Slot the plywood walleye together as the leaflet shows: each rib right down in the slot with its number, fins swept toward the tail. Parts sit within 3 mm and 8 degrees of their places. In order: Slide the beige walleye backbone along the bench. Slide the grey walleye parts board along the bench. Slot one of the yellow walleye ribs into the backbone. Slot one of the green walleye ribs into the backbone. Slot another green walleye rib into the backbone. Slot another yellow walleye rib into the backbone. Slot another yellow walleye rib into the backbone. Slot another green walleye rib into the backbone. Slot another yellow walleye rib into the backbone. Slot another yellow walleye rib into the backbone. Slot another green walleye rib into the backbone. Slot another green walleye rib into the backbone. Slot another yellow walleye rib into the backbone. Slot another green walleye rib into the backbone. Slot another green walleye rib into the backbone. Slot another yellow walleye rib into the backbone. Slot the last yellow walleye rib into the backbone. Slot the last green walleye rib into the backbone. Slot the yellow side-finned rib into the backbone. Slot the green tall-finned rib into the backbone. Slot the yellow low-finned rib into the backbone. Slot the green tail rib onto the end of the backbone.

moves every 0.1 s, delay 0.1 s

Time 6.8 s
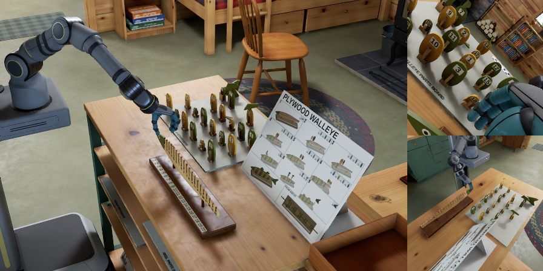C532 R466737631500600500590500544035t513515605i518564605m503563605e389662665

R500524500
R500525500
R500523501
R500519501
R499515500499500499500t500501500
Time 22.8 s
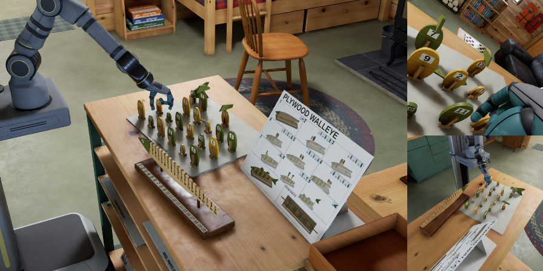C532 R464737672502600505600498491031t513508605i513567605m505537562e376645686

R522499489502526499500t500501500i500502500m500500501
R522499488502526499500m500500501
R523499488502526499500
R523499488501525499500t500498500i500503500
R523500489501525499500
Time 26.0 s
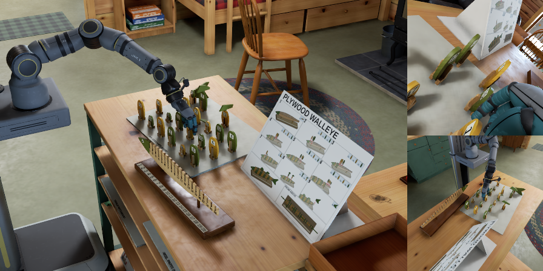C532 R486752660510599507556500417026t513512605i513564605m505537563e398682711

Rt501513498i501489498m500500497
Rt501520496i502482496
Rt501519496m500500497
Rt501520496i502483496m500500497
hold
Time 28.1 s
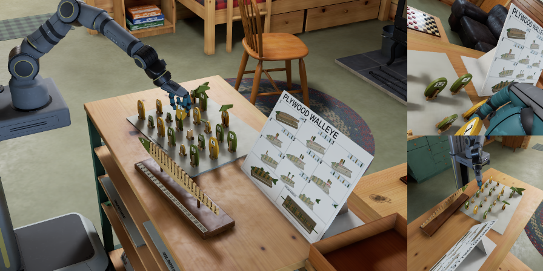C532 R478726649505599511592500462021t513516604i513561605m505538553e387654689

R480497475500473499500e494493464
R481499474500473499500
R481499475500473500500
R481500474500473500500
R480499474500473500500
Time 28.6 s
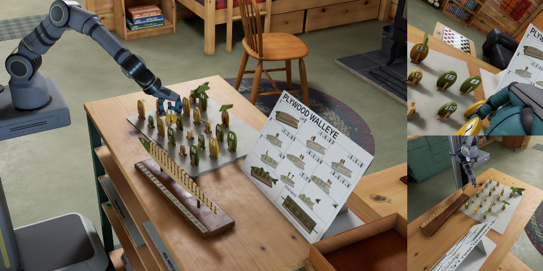C532 R469725638501599512600499501021t513516604i513561605m505538553e385653676

R479500474500473500500
R479500474501473500500
R478500473501473500500
R478501473501474500500
R479502474500476499500
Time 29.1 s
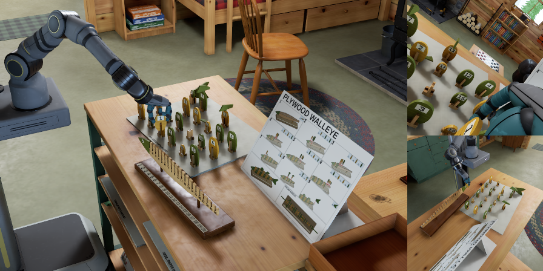C532 R461725627497599512593498537021t513516604i513561605m505538553e386658664

R481503477500479500500
R485505481500484500500
R489506486500488500500
R493505492500492500500
R497502496500496500500
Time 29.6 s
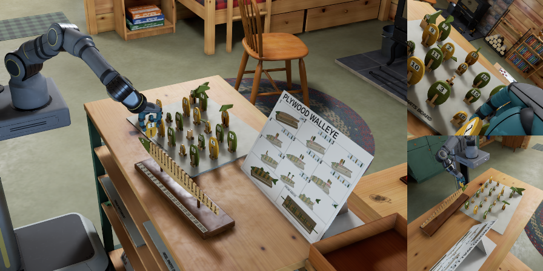C532 R456727621495599511584498554021t513516604i513561605m505538553e387665656

hold
R500500500
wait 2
R500501500
R500503500
R500505500501500499500
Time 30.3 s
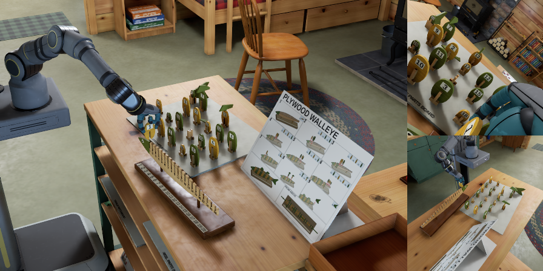C532 R455727620495599512583498555021t513516604i513561605m505538553e387666655

R500506500
R500507501
R500507501
R500507501
R500507501
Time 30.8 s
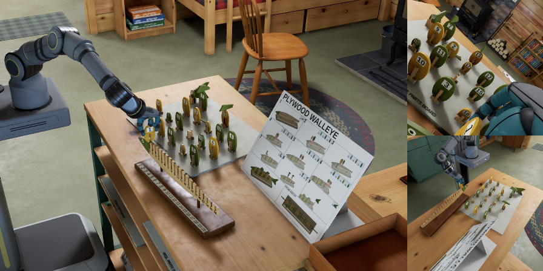C532 R455730620496599512583497555021t513516604i513561605m505538553e387666654

R500507500
R501507501
R501507500
R501507501
R500507500
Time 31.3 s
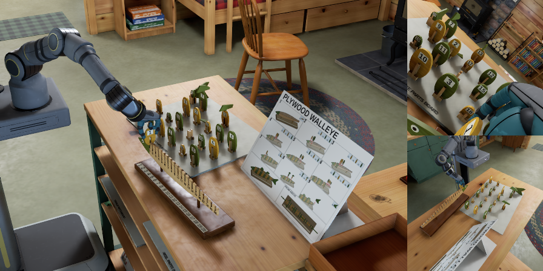C532 R455733620496599513583497555021t513516604i513561605m505538553e388667654

R500507500
R500507500
R500507501
R500507501
R500507501
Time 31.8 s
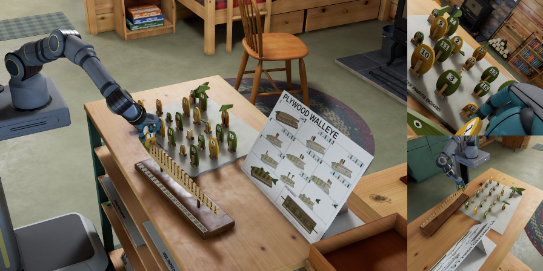C532 R455736620496599512583497555021t513516604i513561605m505538553e388668654

R500506500
R500506500
R500505500
R500505500
R500505501
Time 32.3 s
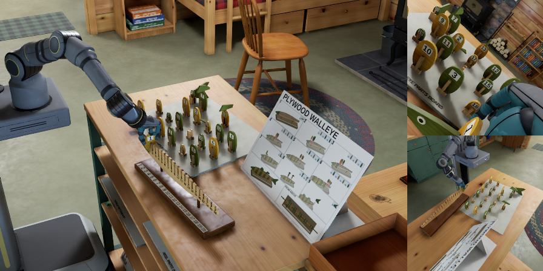C532 R455738620496599513583497555021t513516604i513562605m505538553e388669653

R500506500
R501506500
R501507500
R500507500
R500508500
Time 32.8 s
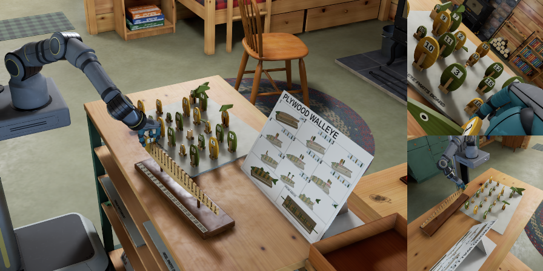C532 R455741620496599512583497555021t514516604i513562605m505538553e389670653

R500508500t501518496i502481495
R500508500
R500507500
R500507500
R500506500
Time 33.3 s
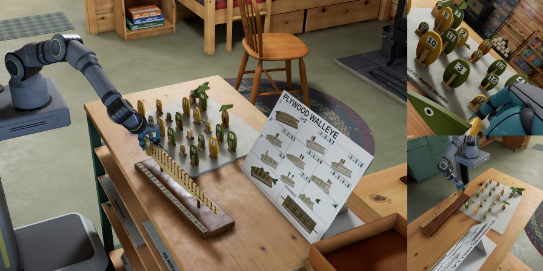C532 R455744620496599513583497555021t514516604i513561605m505538553e389671653

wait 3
Rt500509498i501491498
Rt500501500i500499500
Rt500499500i500501500
Rt500498500i500501500
Rt500498500i500502500
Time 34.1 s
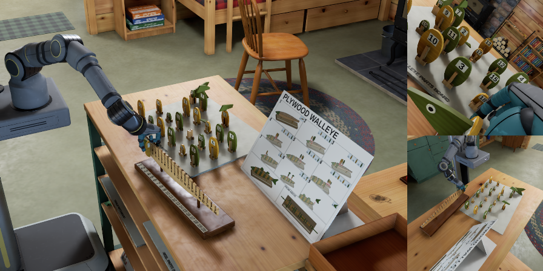C532 R455745620496599512583497555024t514514604i513564605m505538553e389672652

Rt500497500i500502500
Rt500494500i500506500m500499503
Rt499496500m500499506
Ri500504500m500498506
Rm500500506
Rm500500505
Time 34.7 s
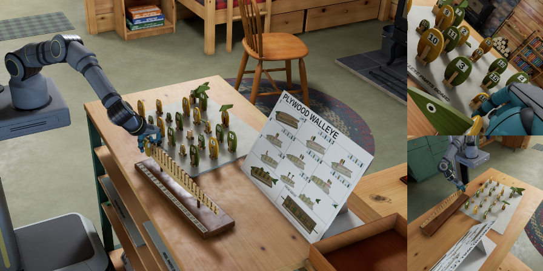C532 R455745620496599512583497555031t513509604i513570605m505536558e389672652

R501501501m500501505
hold
Rm500501504
Rm500501505
hold
R501500501
R501489501
R500476504500499500500t500498500i500503500m499502504e500490507
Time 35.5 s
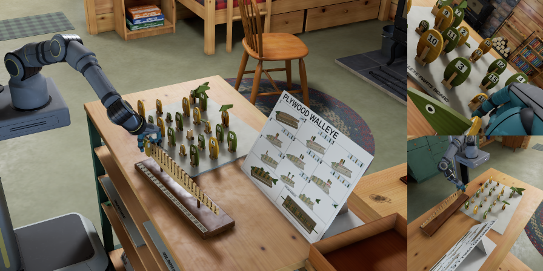C532 R455744620496599512583497555031t513509604i513570605m506536562e389671653

R498465515500493500500t500497500e497482513
R495461530500486500500i500503500m500500499
R493470546499480500500m500499497
R491482556499476501500
R490493560500474501500
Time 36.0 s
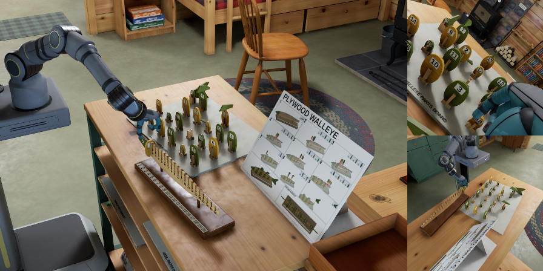C532 R454733629495599511575497566036t513506604i513573605m505537564e387663660

R490499560500473501500
R490501558500473501500
R490502557500473500500
R490501556499473500500
R491502555500473500500
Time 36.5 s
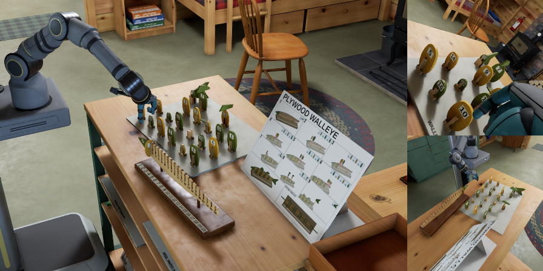C532 R449732654491599507543498590036t513506604i513573605m505536563e387657668

R491501554499473501500
R491502554500473501500
R491501553499473501500
R491501554500473500500e503498523
R491501554499473500500
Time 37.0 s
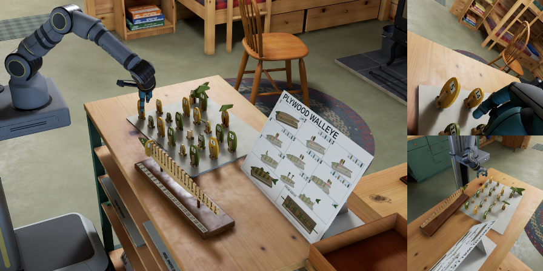C532 R445733675488599502507499600036t513506604i513573605m505536563e387655676

R490501555500473500500
R490501555499473501500
R490502556500474501500
R490502557499474500500
R490503558500475500500
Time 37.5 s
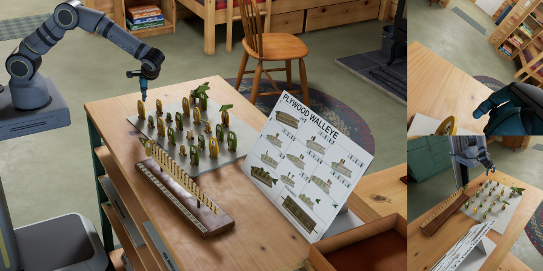C532 R442734697488599497471500596036t513506604i513573605m505536563e388655686

R490504555500477500500
R491506550500480500500
R493510539500483500500
R495513529500487500500
R497511516
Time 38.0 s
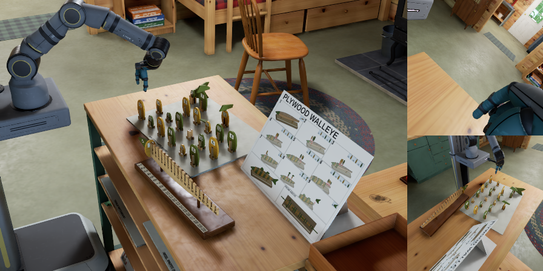C532 R438736715490599494448500585036t513506604i513573605m505536563e389657693

R498507508500496500500
hold
hold
hold
hold
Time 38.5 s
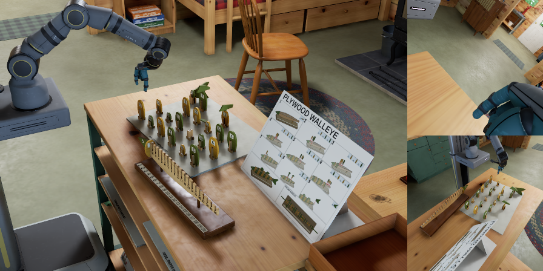C532 R438738718490599493443500582036t513506604i513573605m505536563e390658694

B500494500
B500483500
B500470500
B500458500
B500448500
B500440500
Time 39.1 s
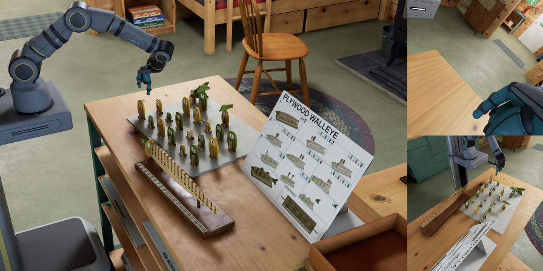C532 R444738703490599493443500582036t513506604i513573605m505536563e397658680

B500434500
B500430500
B500429501
B501431501
B501435500
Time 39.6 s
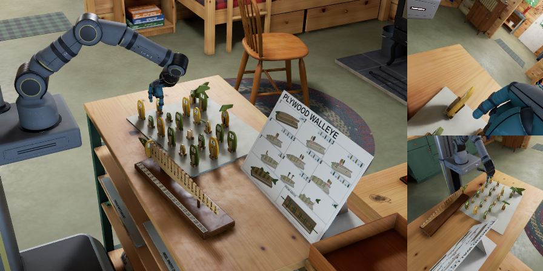C532 R459738673490599493443500582036t513506604i513573605m505536563e411658649

B500441500
B500449500
B500460500
B500472500
B500485500
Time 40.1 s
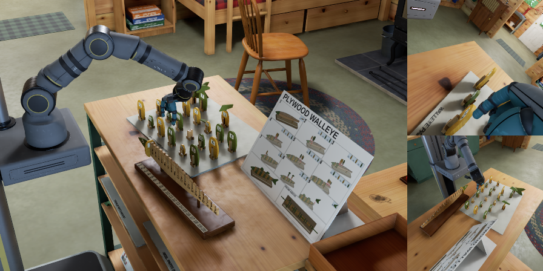C532 R469738652490599493443500582036t513506604i513573605m505536563e422658628

R499499502
hold
hold
hold
R500501499
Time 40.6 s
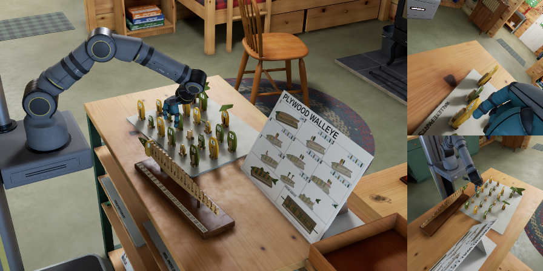C532 R470738651490599493443500582036t513506604i513573605m505536563e422658627

R500509499
R501518498
R501526498
R501528498
R501525498
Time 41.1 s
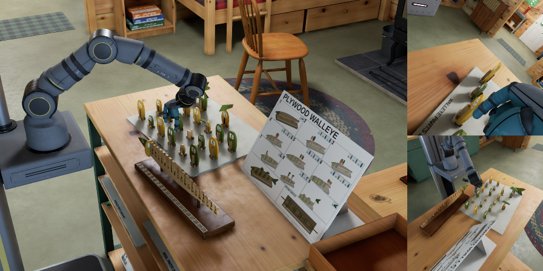C532 R470744650490599493443500582036t513506604i513573605m505536563e425661627

R500520499
hold
R500506500
hold
Rt500504500i500497500
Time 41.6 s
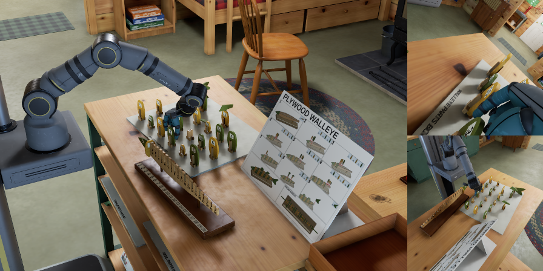C532 R470750650490599493443500582036t513506604i513573605m505536563e426663627

Rt500506500i500491500
Ri500489500
Rt500505500i500495500
Rt500499500
Rt500507499i500494499m500500499
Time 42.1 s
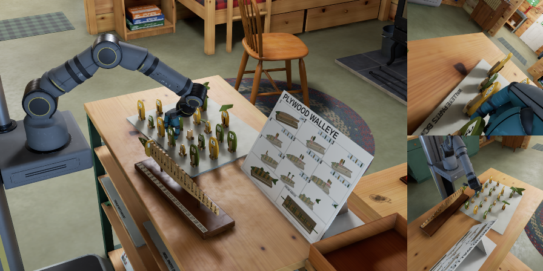C532 R470750650490599493443500582029t513510604i513566605m505536562e426663627

Rt501514499i501486498m500500497
Rt501520497i502481496
Rm500500497
Rt501521496i502480495m500500497
hold
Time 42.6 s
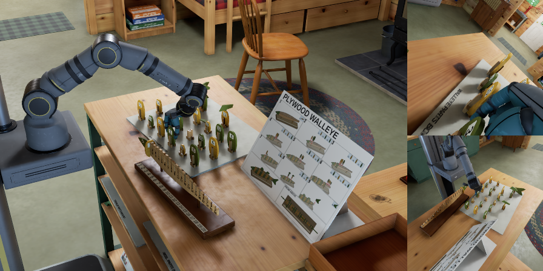C532 R470750650490599493443500582026t513512604i513564605m505537559e426663627

Rm500500497
hold
hold
R500487500m501500498
R500474500500501500500
R500460500500504500500
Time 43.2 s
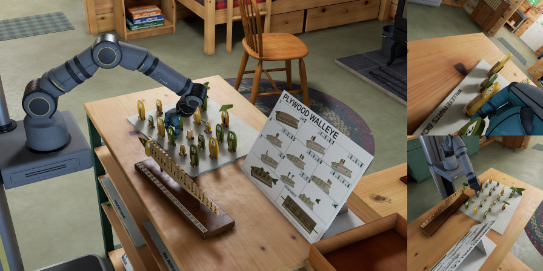C532 R470749650490599493443500582025t513512604i512564605m505537555e425662627

R500455499500508500500m500501498
R499457497500514500500
R499462494500519501500
R498469491501523501500
R498474488501524501500
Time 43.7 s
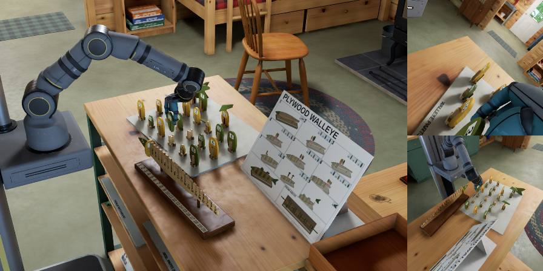C532 R470733649489599494456501590026t513512604i512564605m506538553e418653624

R497478485500525500500
R496481483500525500500
R495485480500525500500
R495488478500525500500
R494491478500525501500
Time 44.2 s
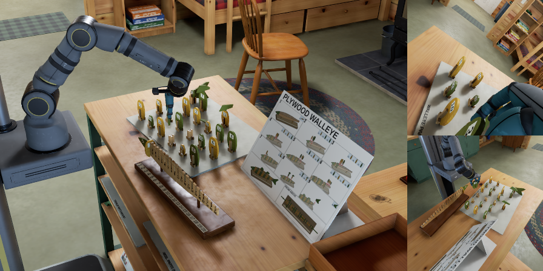C532 R468724642488599499493500600026t513512604i512564605m506538553e409645621

R495493477500525500500
R494496477500525500500
R494497477500525500500
R494499476500525500500
R494499476500525500500t500520496i503480496
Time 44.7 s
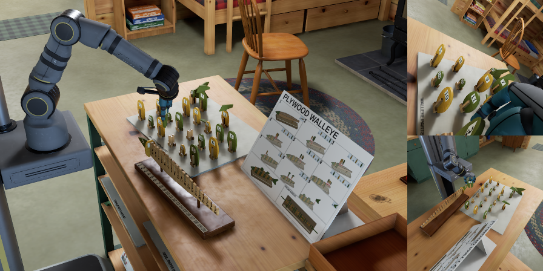C532 R466722633488599503527500596026t513512604i512564605m506538553e400640618

R494500476500524500500
R494500476500525500500
R494500475500525500500
R494500475500525500500
R494500475500524501500
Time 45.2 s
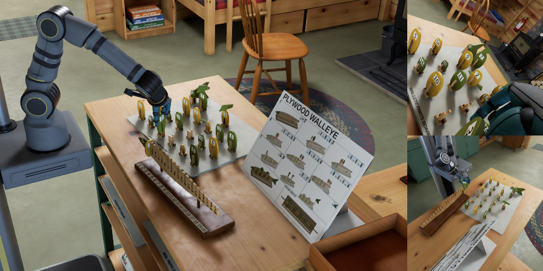C532 R464722624490599507558500582026t511512604i513564605m506538553e391637616

R494501475500523501500
R495501477500521500500
R495502479500519500500
R496503483500515500500
R497503486500511500500
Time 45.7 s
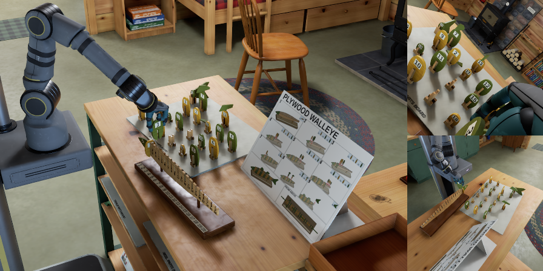C532 R462723616492599510577500564026t511512604i513564605m506538553e385635616

R498503491499507500500
hold
hold
hold
hold
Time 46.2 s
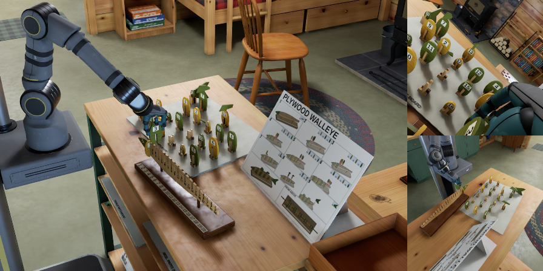C532 R461724613493599510582500557026t511512604i513564605m506538553e384635615

hold
hold
R501500501t503520496
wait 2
R501501500501501500500
R501503500501501501500
R501506500502502501500
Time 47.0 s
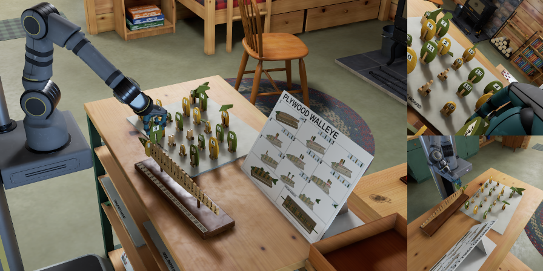C532 R461724613493599510582500557026t513512604i513564605m506538553e384635615

R501507500501503501500
R500507500501503501500
R500507500
R500507500
R501507500
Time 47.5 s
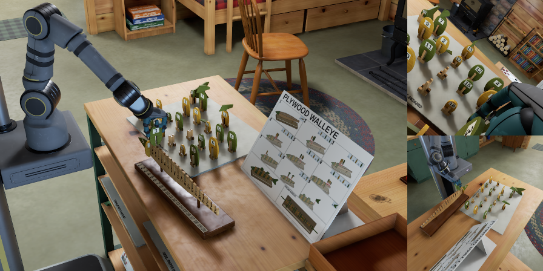C532 R461727613492599512584500554026t513512604i512564605m506538553e386635615

R501507500
R501507500
R501508500
R501508500
R501508500
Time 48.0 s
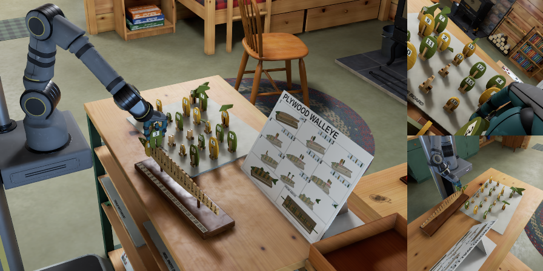C532 R461730613492599512584500554026t513512604i513564605m506538553e388636615

R501507500
R501507500
R501507500
R501508500
R501507501
